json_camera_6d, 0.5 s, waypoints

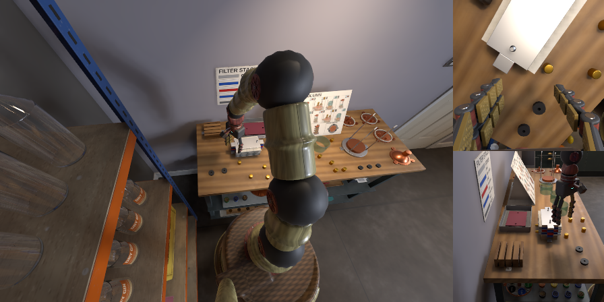R 44 -28 953, 0 56 83, 69 60 -41, 75. Base. Camera 927, 0 -55 -83
{"arm": {"position": [0.044, -0.028, 0.953], "rotation": [0.726, -0.573, 0.381, 0.688, 0.601, -0.408], "gripper": 0.075}, "base": [0.000, 0.000, 0.000]}

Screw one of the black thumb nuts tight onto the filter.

{"arm": {"position": [-0.008, 0.005, 0.931], "rotation": [0.434, -0.745, 0.507, 0.901, 0.360, -0.242], "gripper": 0.068}, "base": [0.000, 0.000, 0.000]}
